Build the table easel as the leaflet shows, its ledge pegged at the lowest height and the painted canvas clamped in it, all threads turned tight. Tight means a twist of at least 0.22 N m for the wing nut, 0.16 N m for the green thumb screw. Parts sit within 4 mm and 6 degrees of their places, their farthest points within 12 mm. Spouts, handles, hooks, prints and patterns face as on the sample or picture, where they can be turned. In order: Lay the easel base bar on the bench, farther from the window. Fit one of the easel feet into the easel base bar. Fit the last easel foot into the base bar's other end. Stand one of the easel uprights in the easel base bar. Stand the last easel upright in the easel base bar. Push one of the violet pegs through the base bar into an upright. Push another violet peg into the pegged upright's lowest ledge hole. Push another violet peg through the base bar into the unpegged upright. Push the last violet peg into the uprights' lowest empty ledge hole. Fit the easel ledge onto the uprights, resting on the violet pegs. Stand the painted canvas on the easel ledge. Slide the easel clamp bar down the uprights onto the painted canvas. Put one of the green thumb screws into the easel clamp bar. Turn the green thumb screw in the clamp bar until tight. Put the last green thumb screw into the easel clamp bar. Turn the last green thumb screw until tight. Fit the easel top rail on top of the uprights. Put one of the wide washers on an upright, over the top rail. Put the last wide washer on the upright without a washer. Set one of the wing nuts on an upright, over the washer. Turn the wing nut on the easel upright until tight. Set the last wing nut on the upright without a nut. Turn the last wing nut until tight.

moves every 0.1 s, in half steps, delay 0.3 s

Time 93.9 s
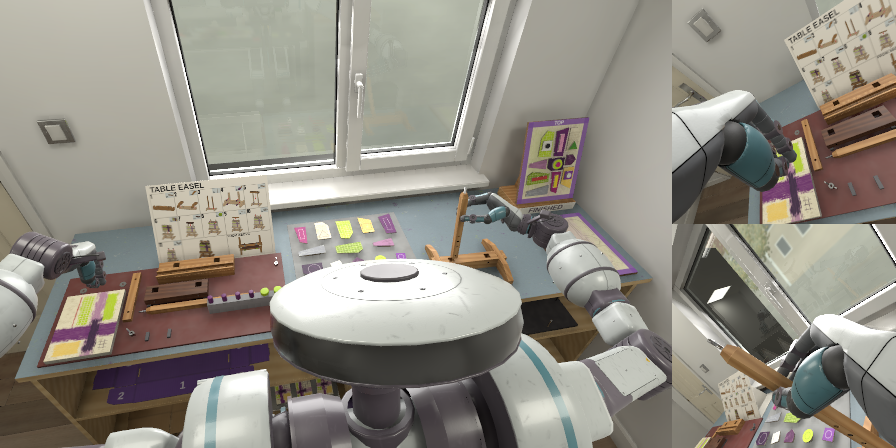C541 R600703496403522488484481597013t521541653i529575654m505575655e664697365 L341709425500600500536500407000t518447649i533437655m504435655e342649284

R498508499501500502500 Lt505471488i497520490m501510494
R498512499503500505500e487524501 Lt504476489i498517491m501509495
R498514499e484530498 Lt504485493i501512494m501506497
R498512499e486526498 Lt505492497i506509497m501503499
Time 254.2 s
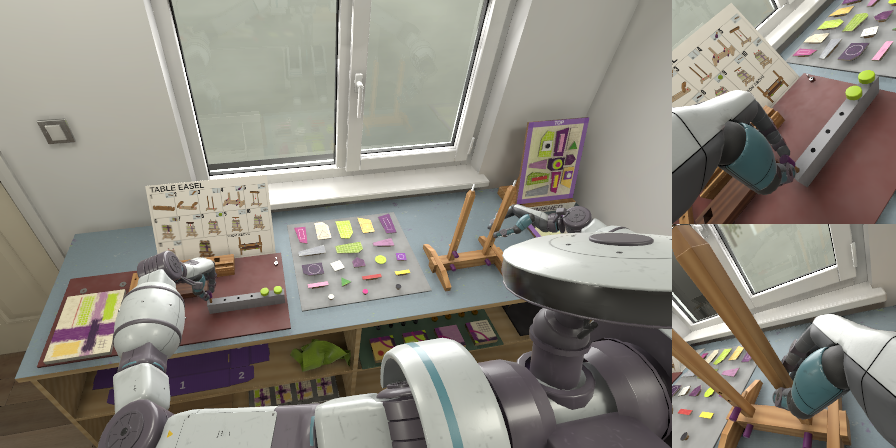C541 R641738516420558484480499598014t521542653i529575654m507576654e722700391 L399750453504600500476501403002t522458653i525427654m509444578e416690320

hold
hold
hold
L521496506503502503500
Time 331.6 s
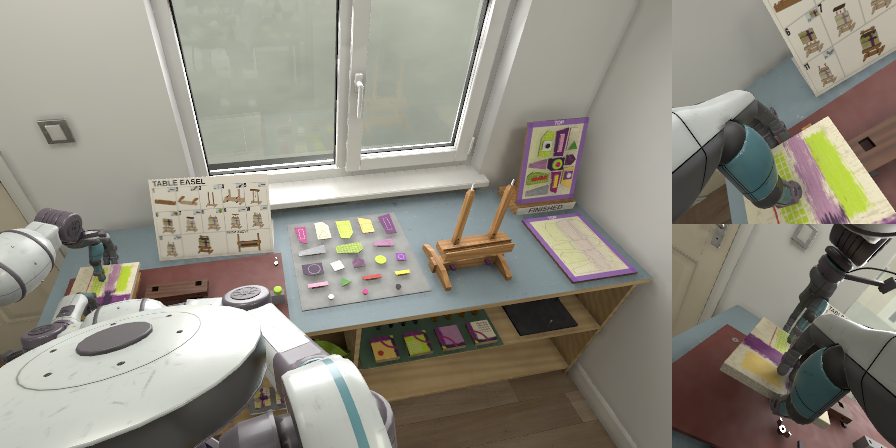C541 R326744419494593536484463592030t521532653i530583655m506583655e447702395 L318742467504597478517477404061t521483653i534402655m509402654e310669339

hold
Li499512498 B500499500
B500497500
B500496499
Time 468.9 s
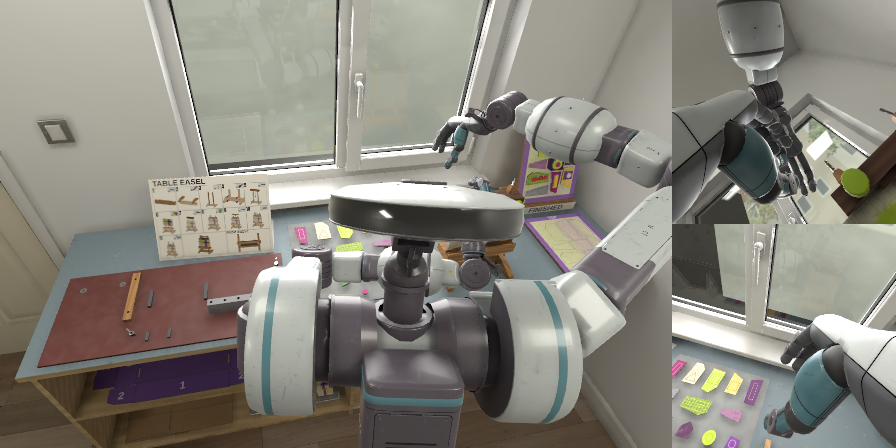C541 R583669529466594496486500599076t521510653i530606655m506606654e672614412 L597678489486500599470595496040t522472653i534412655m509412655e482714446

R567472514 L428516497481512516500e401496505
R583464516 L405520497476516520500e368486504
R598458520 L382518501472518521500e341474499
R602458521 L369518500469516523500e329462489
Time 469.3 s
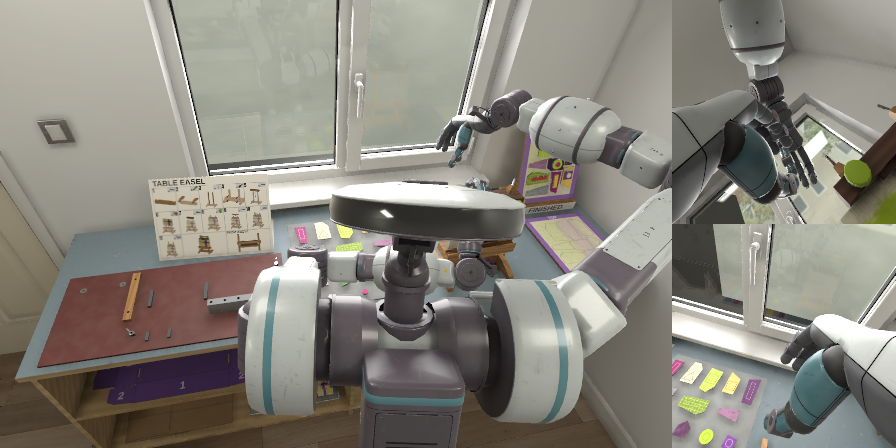C541 R589667530466594496487500599076t521510653i530606655m506606654e674615410 L593680489489505599466594492040t522472653i534412655m509413654e471714447

R604458522 L365516501471516523500e323450480
R604458520 L365516501472516521500e324438468
R604460520 L365516503471514517500e328430456
R602458521 L365512503473512518500e333418443
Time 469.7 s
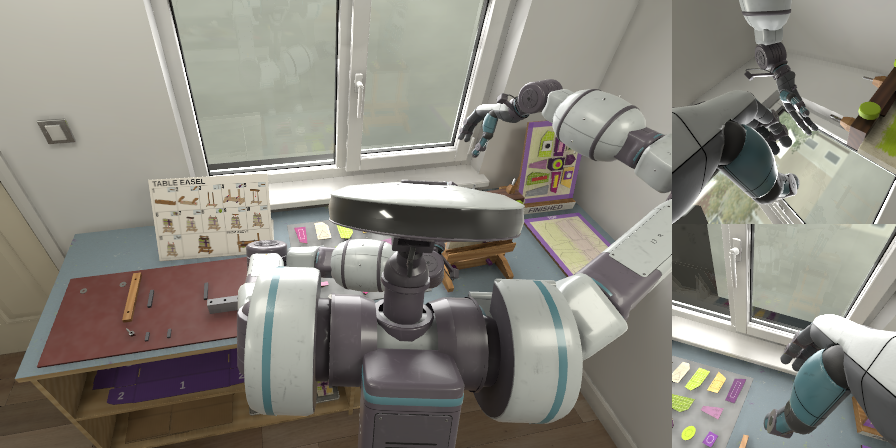C541 R606660534466594495486500599076t521510653i530606655m506606654e677617407 L572685489498522598452585480040t522472653i534412655m509413654e446710446

R600460521 L367512504473512518500e339410430
R592462518 L367512504473512516500e345404415
R573470515 L367512504474512514500e353402401
R549480511 L365512503474512514500e366400388
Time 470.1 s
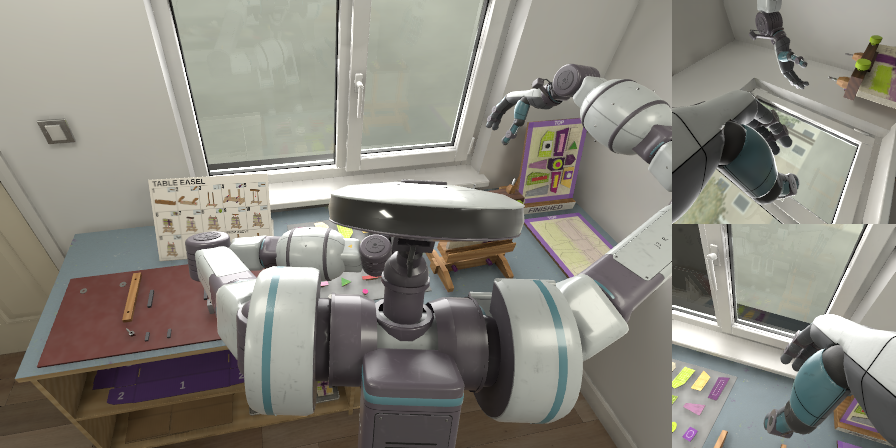C541 R631650538466594495486500599076t521510653i530606655m506606654e677617406 L541689489504542591436571470040t522472653i534412655m509413654e401691433

R524488504 L364512505474510514500e381400379
L365512503476510514500e398406371
R500498500 L367512504476510512500e417414370
L369514502476510512500e436424377
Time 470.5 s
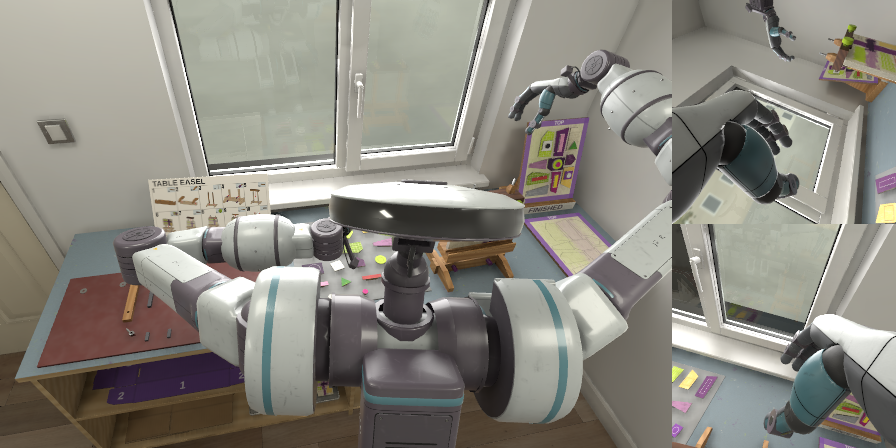C541 R644645541466594495486500599076t521510653i530606655m506606654e676617408 L513693489506558581426557464040t522472653i534412655m509413654e373671410

L375514504477510510500
L383514504478508511500
L393512505481506509500
L402512503481506507500
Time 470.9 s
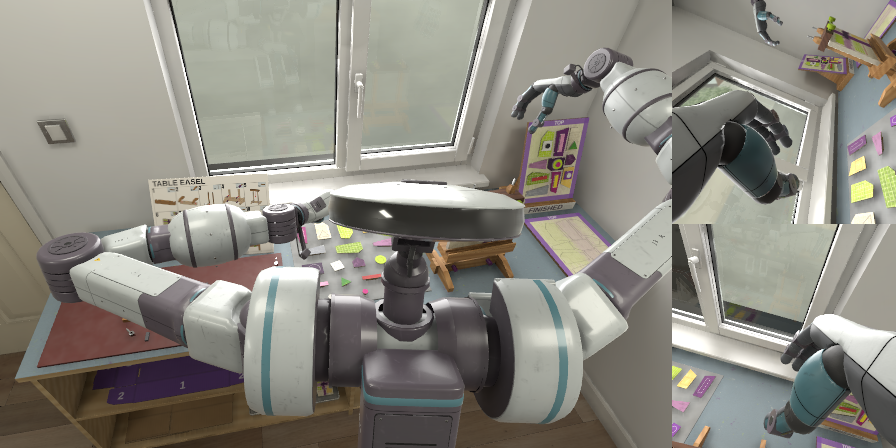C541 R645645541466594495486500599076t521510653i530606655m506606654e676617408 L486696488505571570419544462040t522472653i534412655m509413654e359655384

L406514502481506507500
L406514502483506508500
L407516500483506508500
L403516499483508508500
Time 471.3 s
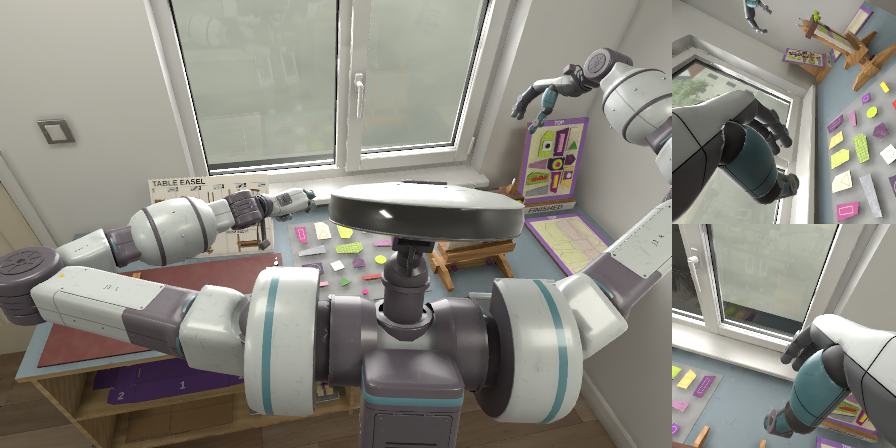C541 R645645541466594495486500599076t521510653i530606655m506606654e676617408 L464698488504580560415534461040t522472653i534412655m509413654e355650369

L391518498481508507500
L377522496479508509500
L371526495479508509500
L369528496479508509500
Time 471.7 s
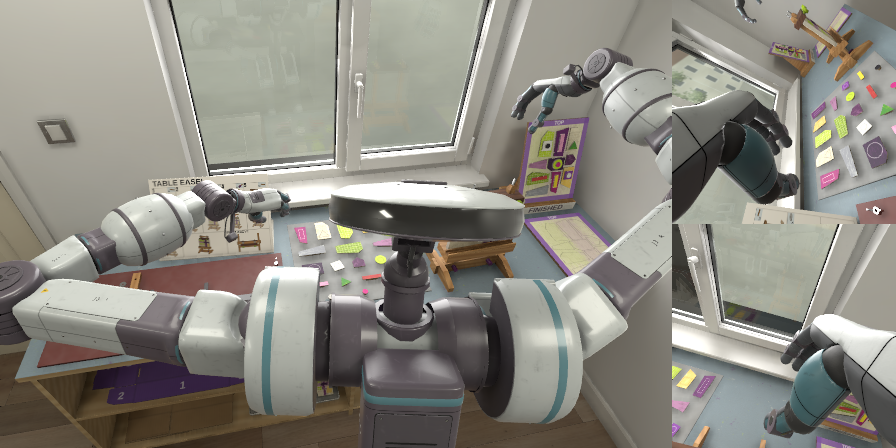C541 R645645541466594495486500599076t521510653i530606655m506606654e676617408 L447701488503585552412526462040t522472653i534412655m509413654e354649361

L369532494479508509500
L370534492479508509500
L372536491480508507500
L372538491480508507500
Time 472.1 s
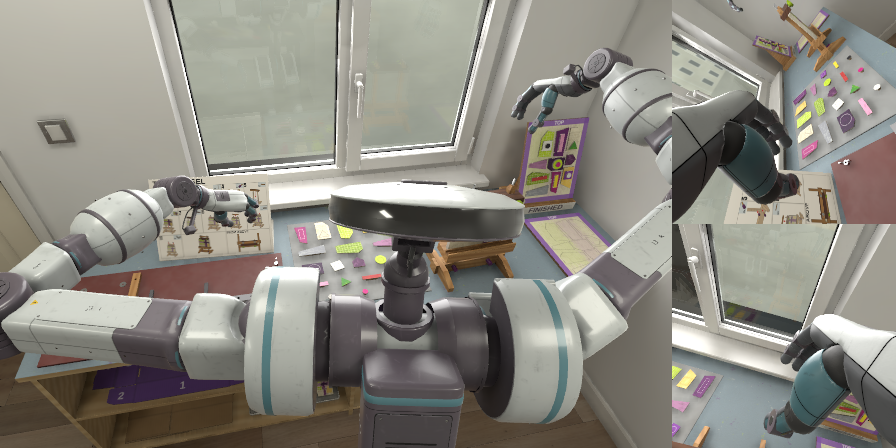C541 R645645541466594495486500599076t521510653i530606655m506606654e676617408 L420706487501592540408517464040t522472653i534412655m509413654e353649354

L373544487480508507500
L374548485481508507500
L376552483481506507500
L379556482482506506500
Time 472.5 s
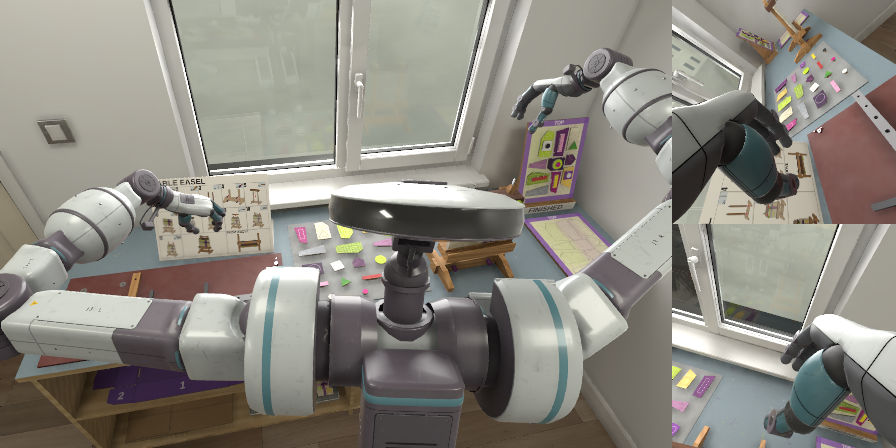C541 R645645541466594495486500599076t521510653i530606655m506606654e676617408 L394713484499596528406508468040t522472653i534412655m509413654e353649355

L382560477482506504500e502506538
L385566473484508504500e505504543
L390572471484506504500e506504547
L395582466485506502500
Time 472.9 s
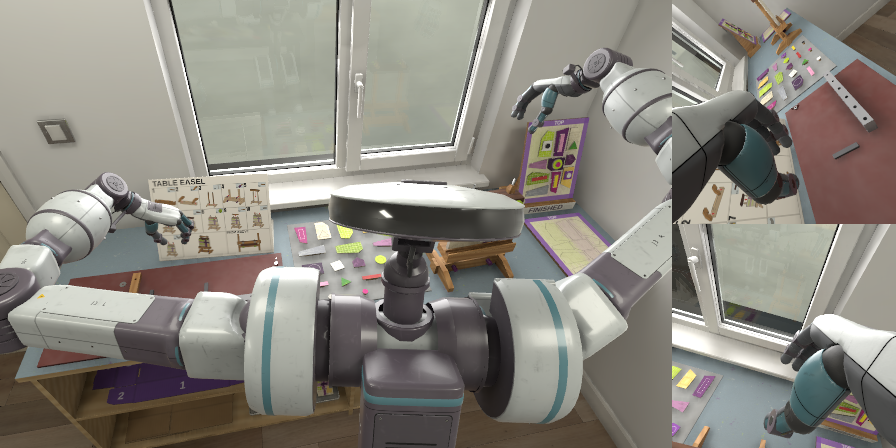C541 R645645541466594495486500599076t521510653i530606655m506606654e676617408 L368724480498599517404502473040t522472653i534412655m509413654e353650359

L403588462487506501500
L414594458488504499500
L432600461490502499500
L449598466494502500500
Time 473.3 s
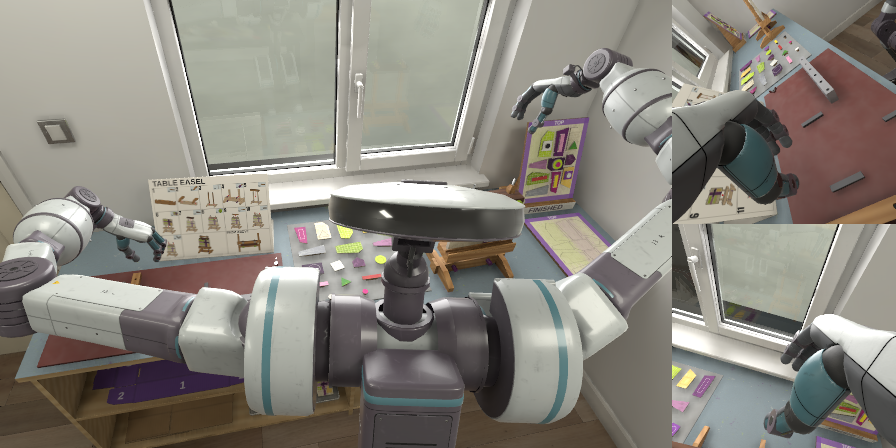C541 R645645541466594495486500599076t521510653i530606655m506606654e676617408 L342740473499600507402500478040t522472653i534412655m509413654e355653371

L473580478496502501500
L489558489
L501530498
hold
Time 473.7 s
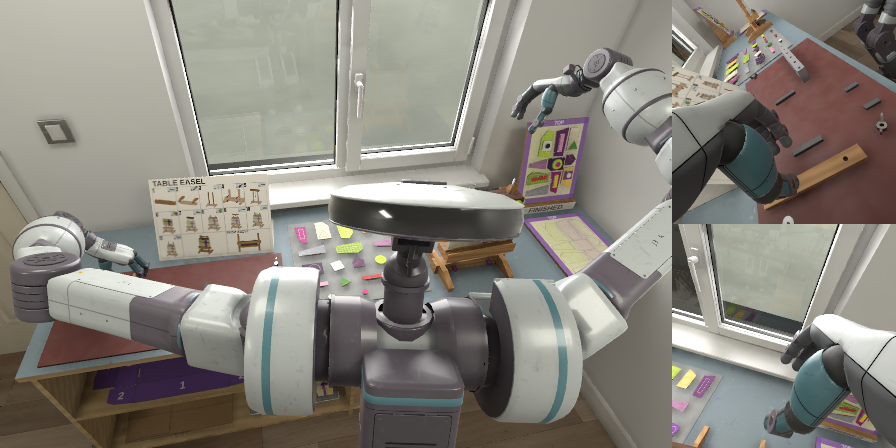C541 R645645541466594495486500599076t521510653i530606655m506606654e676617408 L330757466501600502402501480040t522472653i534412655m509413654e358659379

L502500501
L500500500
R500500500 L500502500
L499510502
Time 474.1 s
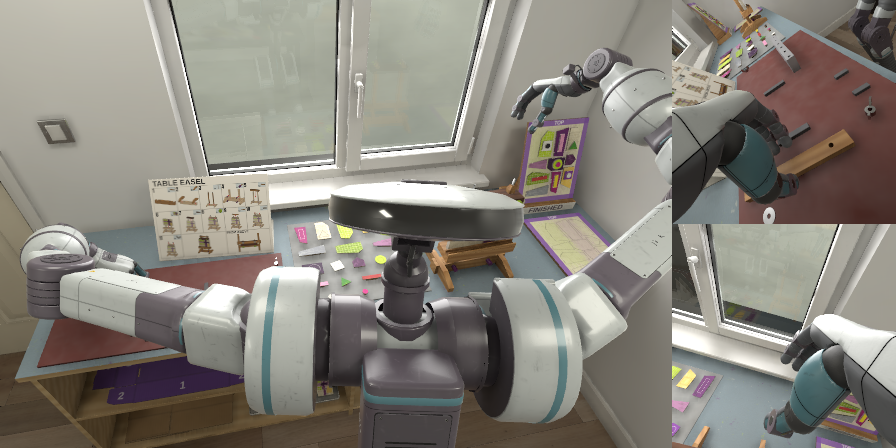C541 R645645541466594495486500599076t521510653i530606655m506606654e676617408 L329765465500600501402501480040t522472653i534412655m509413654e359662383

L500520500
L500526500
L498524499
L500522500
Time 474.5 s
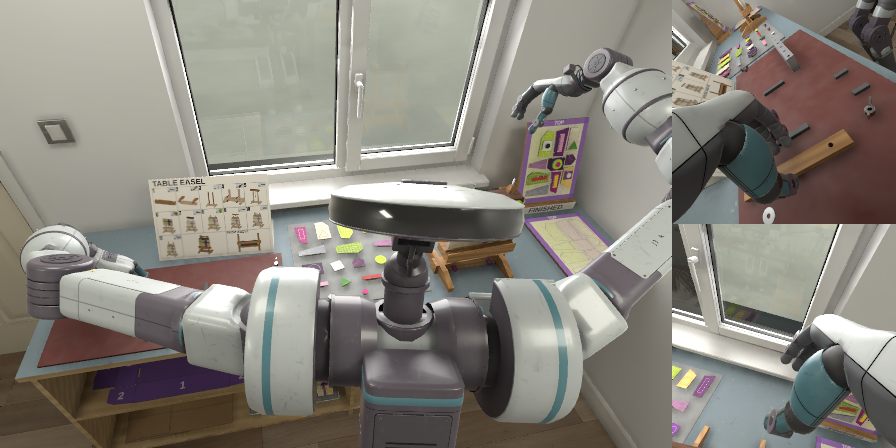C541 R645645541466594495486500599076t521510653i530606655m506606654e676617408 L329766465500600501402500480040t522472653i534412655m509413654e359663383

L500518500
L500512500
hold
Lt500498500i500501500
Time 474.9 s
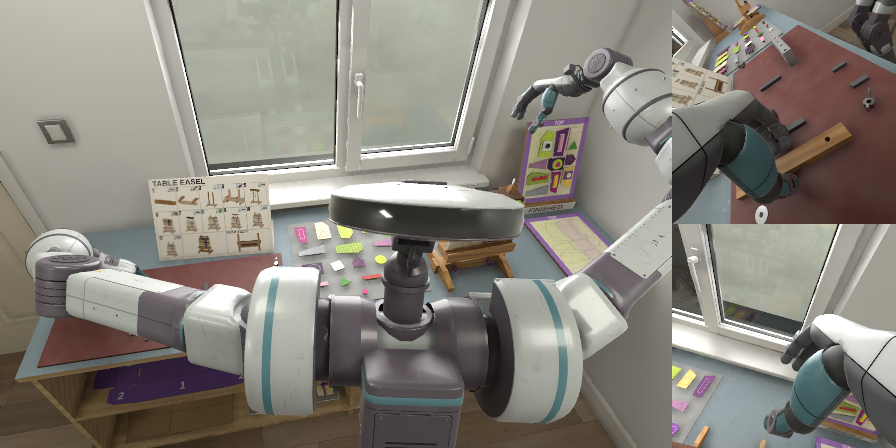C541 R645645541466594495486500599076t521510653i530606655m506606654e676617408 L329771465500600501402500480040t522472653i534412655m509413654e361666386

Lt500494500i499503500m500502500
Lt501488498i499506499m500505499
Lt501483496i499509498m500508498
Lt501485496i499509498m500508498
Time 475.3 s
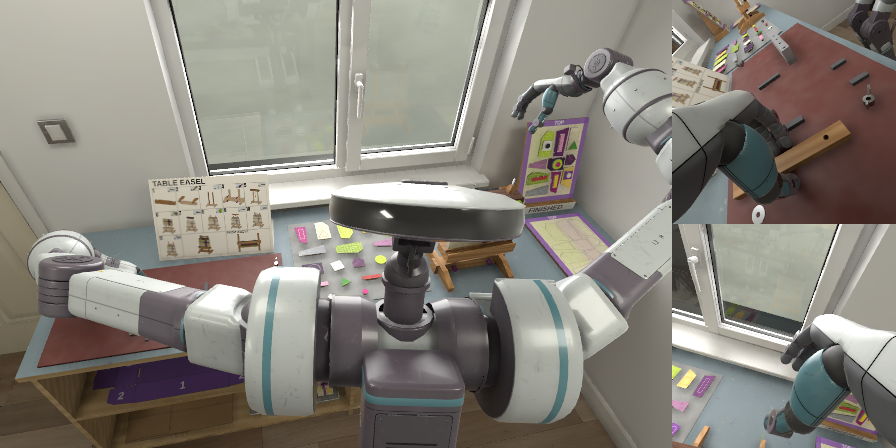C541 R645645541466594495486500599076t521510653i530606655m506606654e676617408 L329772465500600501402500480038t522471653i534412655m509413654e361666386

Lt500490498
Li500506499m500506499
Lt500491498i500506499
Lt500490498i500507499m499507499
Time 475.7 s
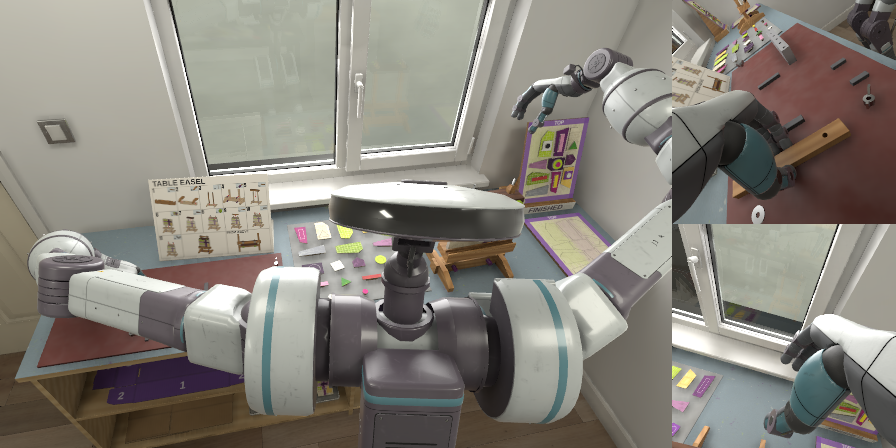C541 R645645541466594495486500599076t521510653i530606655m506606654e676617408 L329772465500600501402500480022t523460651i533418653m509418653e361666386

Lt501489497m499507498
L500494500t501488497i499507499
L500480500t501487497m500507498
L500464500
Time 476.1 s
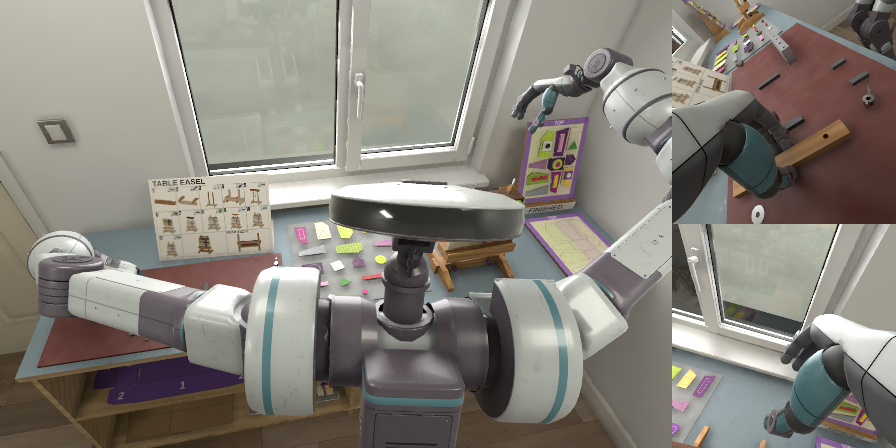C541 R645645541466594495486500599076t521510653i530606655m506606654e676617408 L329772465500600501402500480022t522461652i533420654m509419654e361666386

L500452500
L501452498t501486496i499508498m499508497
L500458500
L502472501
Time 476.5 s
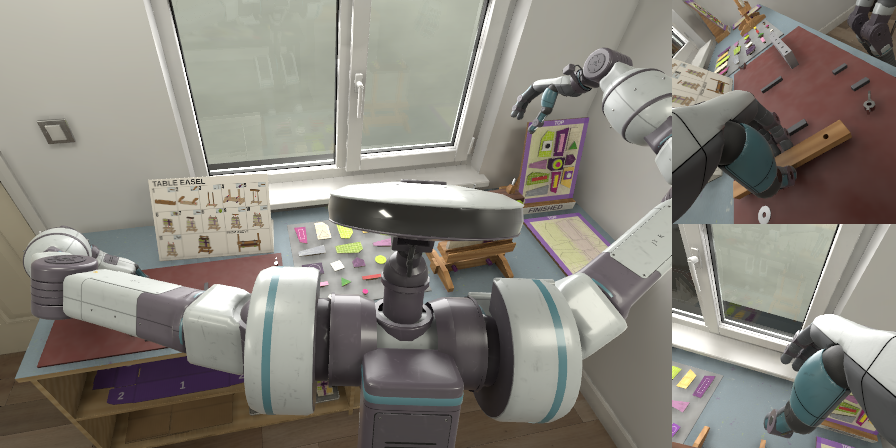C541 R645645541466594495486500599076t521510653i530606655m506606654e676617408 L329767465500600501402500480021t522461652i533420654m509420654e360664384

hold
hold
hold
L519496505
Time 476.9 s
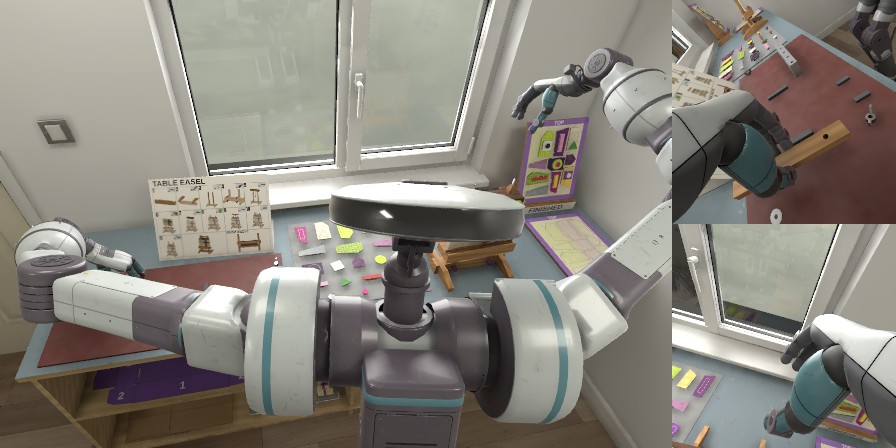C541 R645645541466594495486500599076t521510653i530606655m506606654e676617408 L329759464500600501402500480021t522461652i533420654m508420654e358660380

L543490511500496500500
L571480521498494499500
L593474525499492498500
L616470531499490498500
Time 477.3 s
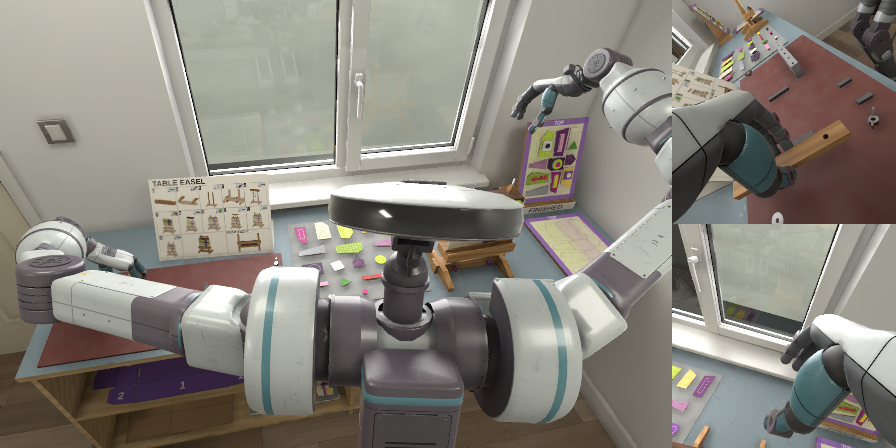C541 R645645541466594495486500599076t521510653i530606655m506606654e676617408 L333759466500600501402500479021t522461652i533420654m508420654e357659378

L626466532499488498500e491474471
L632462533499488498500e494480478
L630460533499486498500e495484480
L631462529499486498500
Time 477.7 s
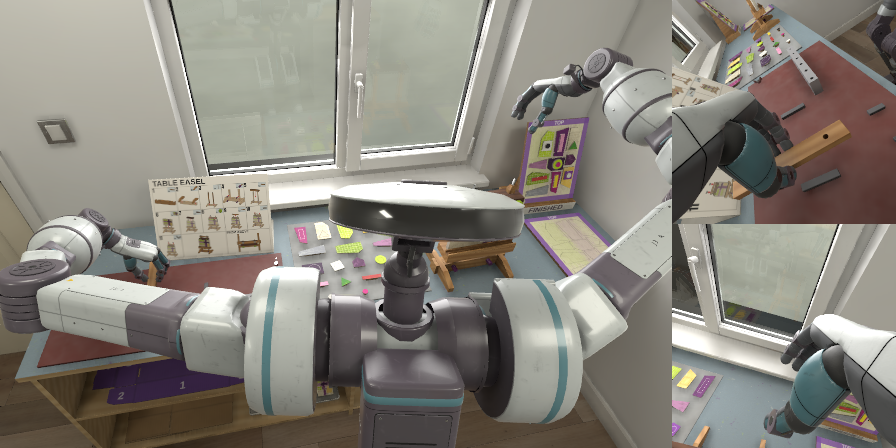C541 R645645541466594495486500599076t521510653i530606655m506606654e676617408 L352754471500600499404500474021t522461652i533420654m508420654e356657372

L630456531499486496500
L632458527499486496500
L631456529499486498500
L630454526499486498500
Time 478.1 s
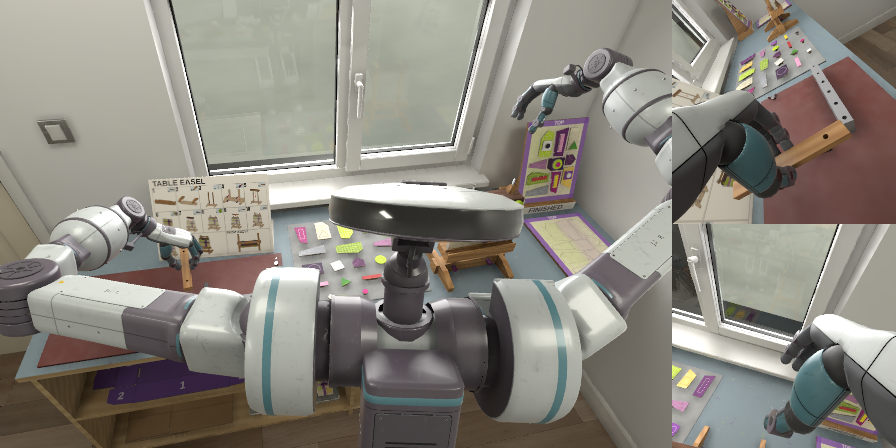C541 R645644541466594495486500599076t521510653i530606655m506606654e676617408 L382744478501600498407500463021t522461652i533420654m508420654e355653368

L630452526501486498500
L628452524501486498500e505490526
L630450524499484498500e510490540
L628450524499484498500e512488547
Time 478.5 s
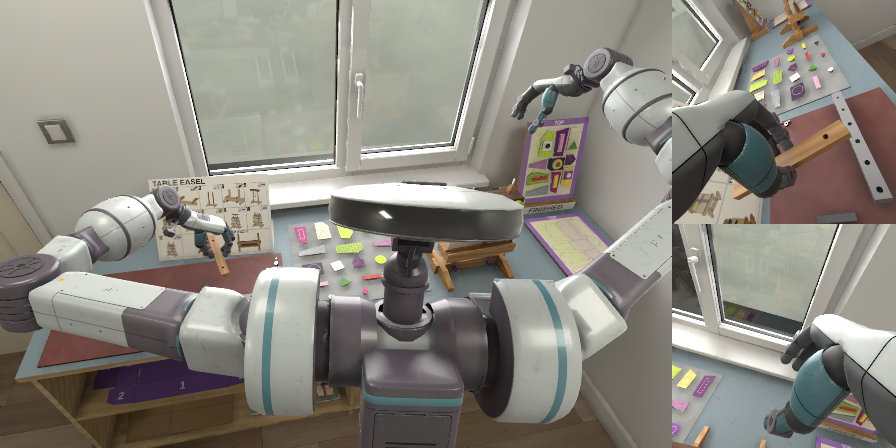C541 R645645541466594495486500599076t521510653i530606655m506606654e676617408 L409735483502600497411500454021t522461652i533420654m508420654e355652372

L629452522499484498500e515492552
L627450521500484500500e518490557
L629448522500484500500e520482563
L629450520500484500500e528480574
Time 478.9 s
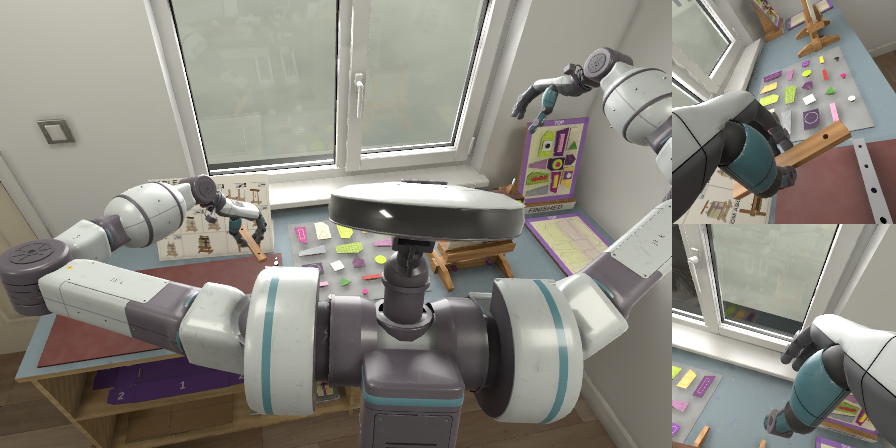C541 R645645541466594495486500599076t521510653i530606655m506606654e676617408 L436725488503600496417500444021t522461652i533420654m508420654e358650381

L627448520501484498500e532478575
L627442521501482498500e540474581
L626448517498482499500e544472584
L628446518500482500500e553468589
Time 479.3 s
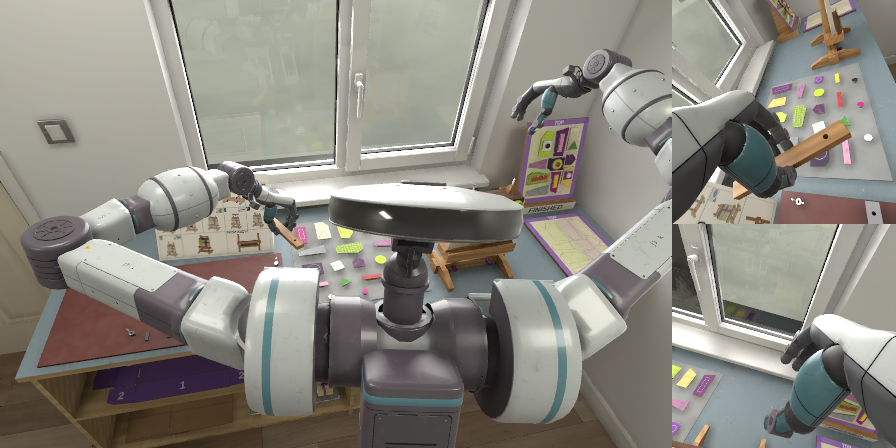C541 R645644541466594496486500599076t521510653i530606655m506606654e676617408 L462714493503600496424500435021t522461652i533420654m508420654e363646396

L628448518500482500500e561466591
L628446518500482500500e567466590
L628446516500482500500e577462591
L628444516500480500500e586458589
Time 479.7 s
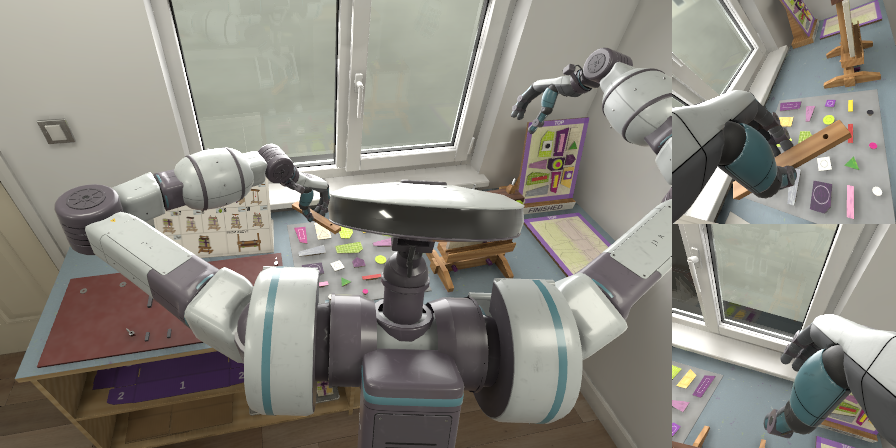C541 R645645541466594495486500599076t521510653i530606655m506606654e676617408 L485704496503600495432499427021t522461652i533420654m508420654e371641410

L628446516500480500500e597458588
L628446516500480500500e604458584
L629448514502480501500e612454577
L629446514502480501500e620452571
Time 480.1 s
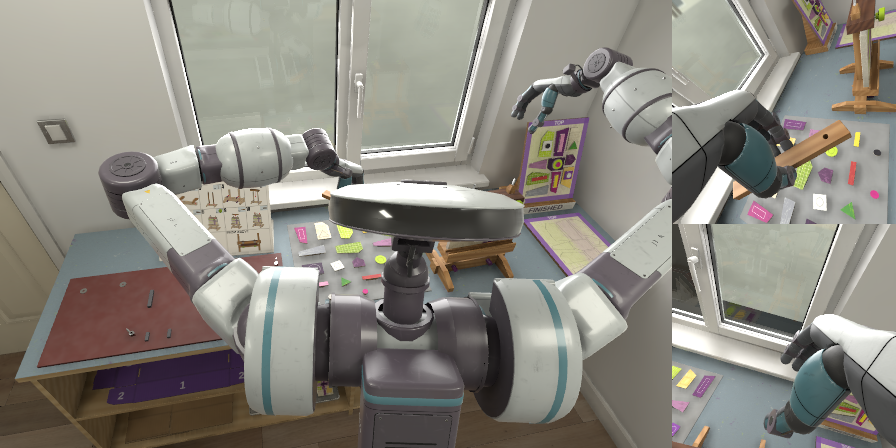C541 R645645541466594495486500599076t521510653i530606655m506606654e676617408 L512693499504600495442498418021t522461652i533420654m508420654e387633429

L629446514502478501500e622448562
L629452512501478502500e632456558
L631448514501476502500e636454549
L629458512501476502500e642458542
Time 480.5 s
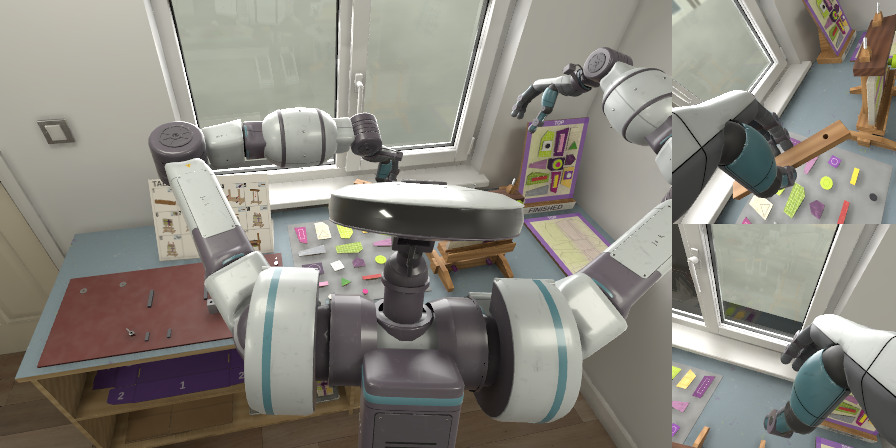C541 R645645541466594495486500599076t521510653i530606655m506606654e676617408 L539682502504600495455497411021t522461652i533420654m508420654e410624446

L633452513502476501500e644454528
L634454511502474501500e654458520
L634462511503472503500e660466512
L636470511503470503500e663474502
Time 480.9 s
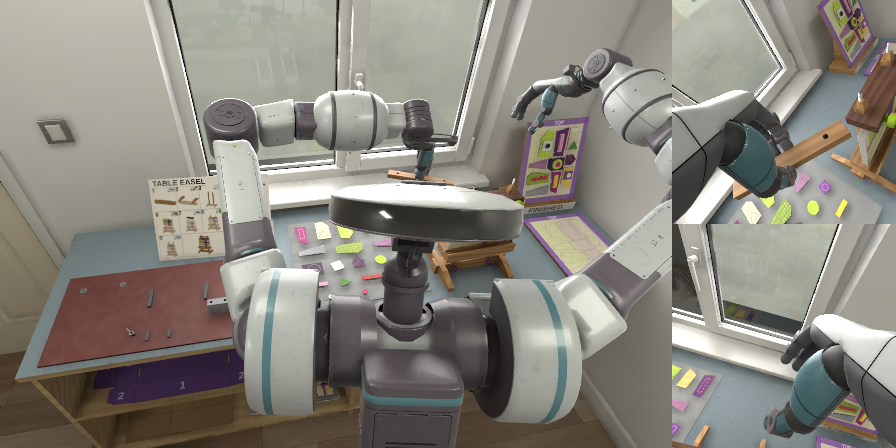C541 R645645541466594495486500599076t521510653i530606655m506606654e676617408 L566673505503600496471497404021t522461652i533420654m508420654e438615456

L638476512503468503500
L637488514505464503500e674524493
L633504513507462504500e678558492
Re502504501 L615534512506462502500e660564483
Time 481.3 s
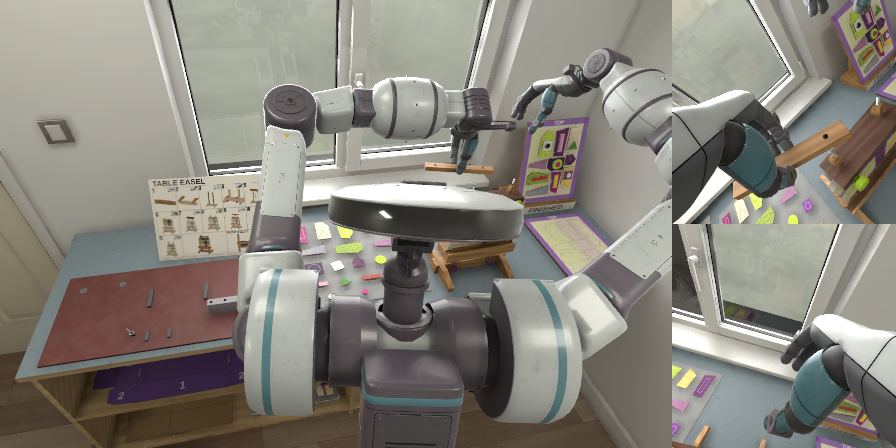C541 R645645541466594495486500599076t521510653i530606655m506606654e676617408 L593665507502600496491497400021t522461652i533420654m508420654e471607459

L587552509506468502500
L548554507506480502500
L514552504504492501500
L497530505
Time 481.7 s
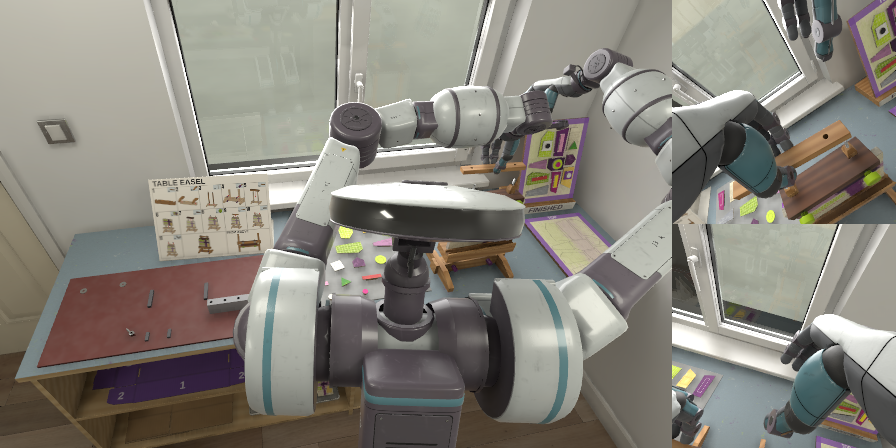C541 R645645541466594495486500599076t521510653i530606655m506606654e676618408 L619667510501600499518499402021t522461652i533420654m508420654e507615457

hold
hold
hold
hold
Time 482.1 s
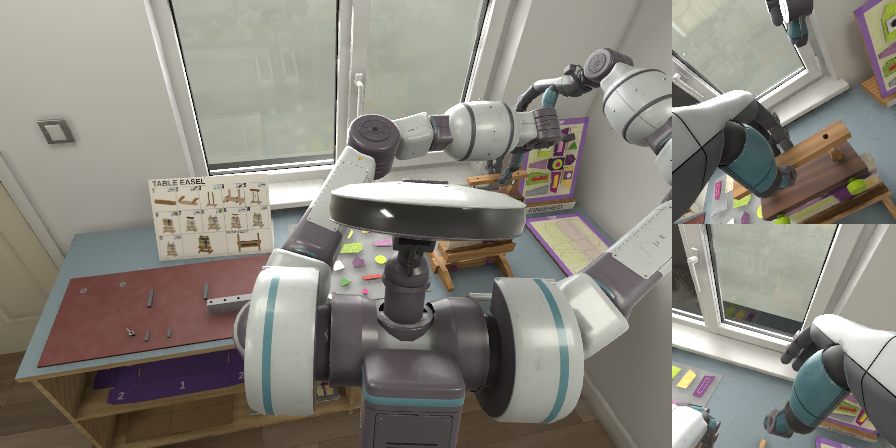C541 R645645541466594495486500599076t521510653i530606655m506606654e676617408 L623676510500600501524501403021t522461652i533420654m508420654e517621455

hold
L498504501
L498506501
L499508502
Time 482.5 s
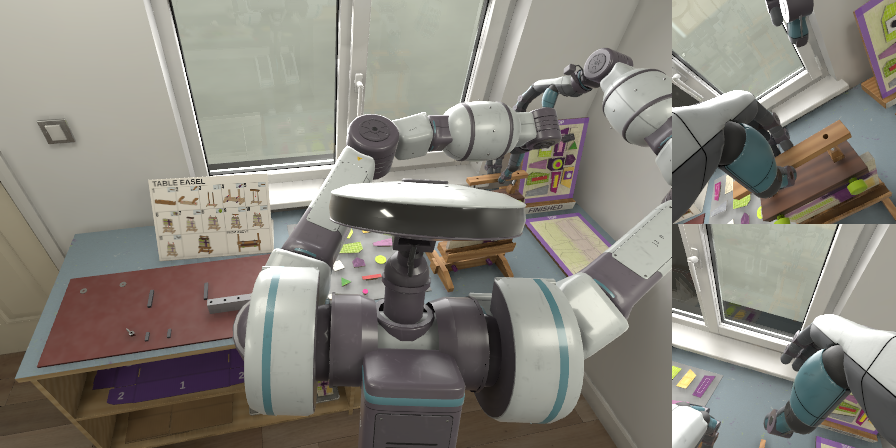C541 R645645541466594495486500599076t521510653i530606655m506606654e676617408 L623676510500600501524501403021t522461652i533420654m508420654e516621455

L500508500
L500508500
L500508500
L500508500
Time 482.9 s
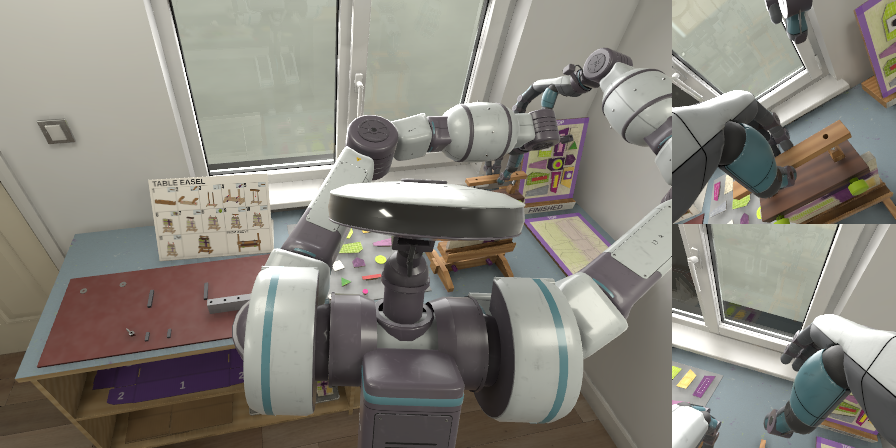C541 R645645541466594495486500599076t521510653i530606655m506606654e676617408 L623677510500600501524501403021t522461652i533420654m508420654e516622455

L500508500
hold
L500502500
hold
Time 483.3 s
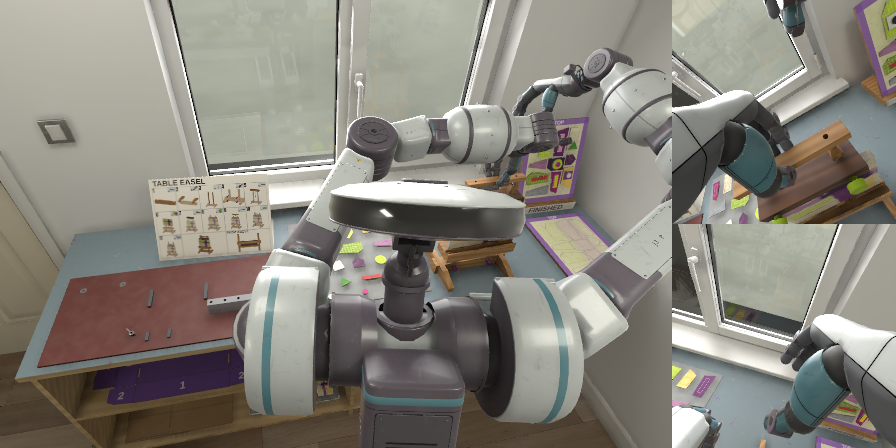C541 R645645541466594495486500599076t521510653i530606655m506606654e676617408 L623679511500600501524501403021t522461652i533420654m508420654e516623455

hold
L500510500
L500520500e497522505
Re498494499 L500526500e496530507
L500522500e494530507
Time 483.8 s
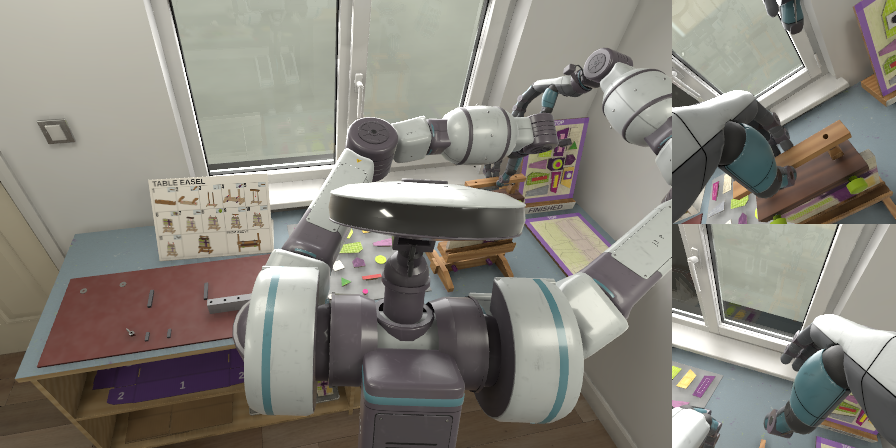C541 R645645541466594495486500599076t521510653i530606655m506606654e676617408 L623679511500600501524501403021t522461652i533420654m508420654e516623455

L500512500
hold
hold
hold
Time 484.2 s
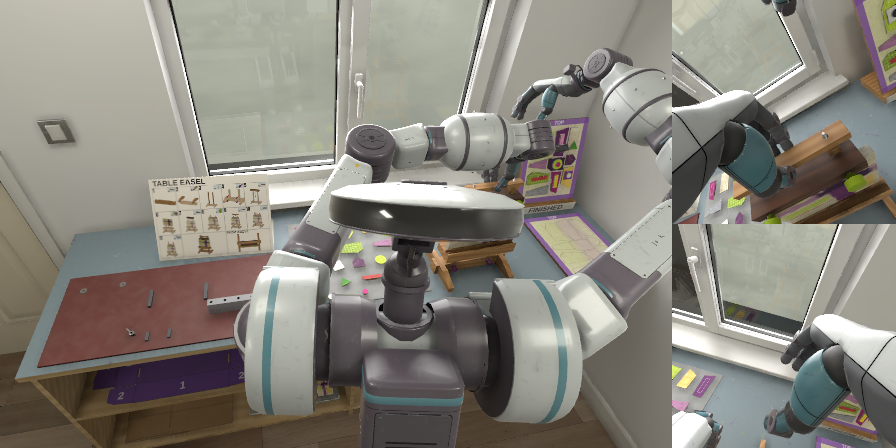C541 R645645541466594495486500599076t521510653i530606655m506606654e676617408 L623684511500600501524501403021t522461652i533420654m508420654e516628457

hold
L500502500t500489497i499506498m500505498
Lt500496499i500502499m500502499
Lt500501500i500499500m500499500
hold
Lt500501500i500499500m500499500
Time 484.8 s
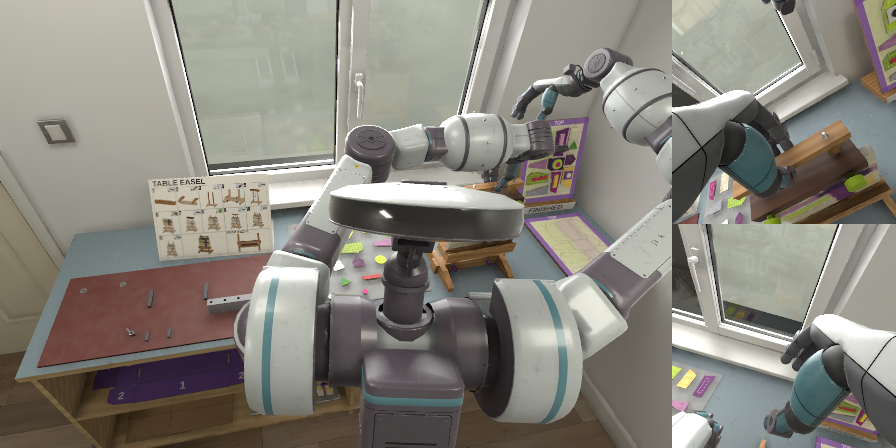C541 R645645541466594495486500599076t521510653i530606655m506606654e676617408 L623684510500600501524501403023t522462652i533419654m509419654e516629457

Lt500501500i500499500m500499500
Lt500503500i500497500m500497500
Lt500504500i500497500m500497500
Lt500504500
Lt500503500
L500498500t500503500i500499500m500499500
L500482500
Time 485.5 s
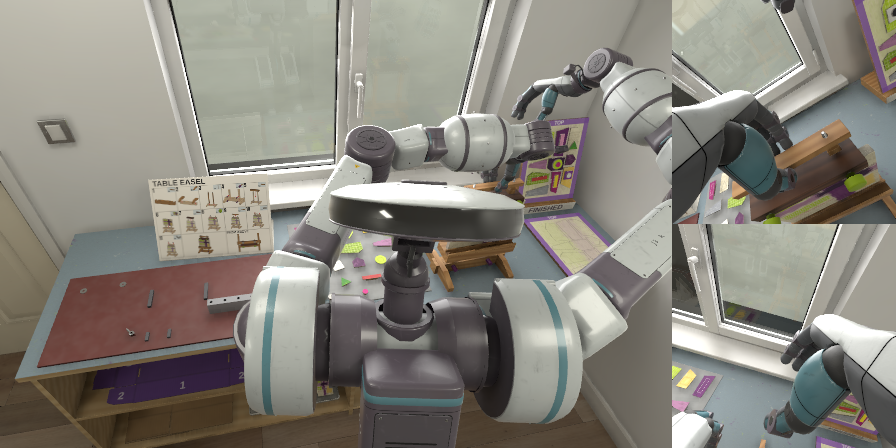C541 R645645541466594495486500599076t521510653i530606655m506606654e676617408 L623684510500600501524501403031t522466652i533415654m509415654e516629457

L500466500t500502501
L500456500
L500460500
L500474500
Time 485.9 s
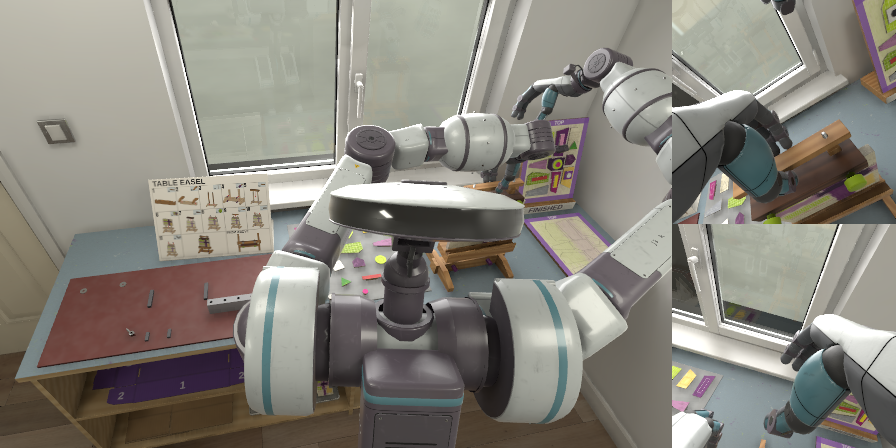C541 R645645541466594495486500599076t521510653i530606655m506606654e676617408 L623682511500600501524501403035t522469652i533414654m509414654e516628456

hold
hold
hold
L500492500
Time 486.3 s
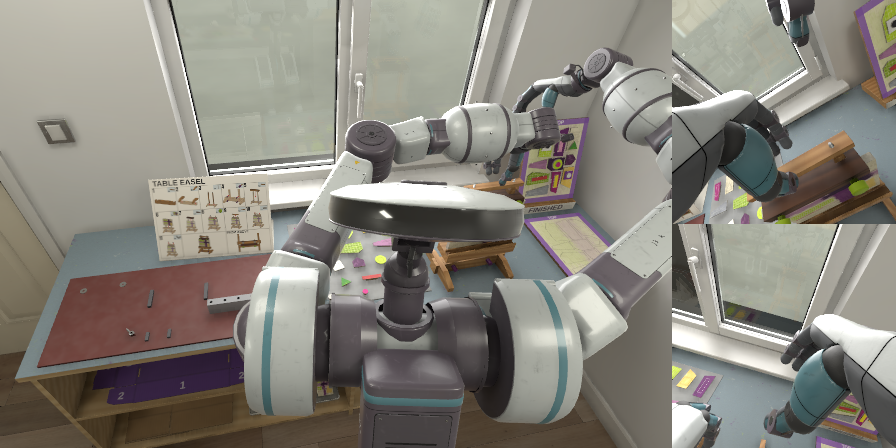C541 R645644541466594495486500599076t521510653i530606655m506606654e676617408 L623675510500600501524501403036t522470653i533414654m509414654e516625456

L500484500
L500480500
L500484500
hold
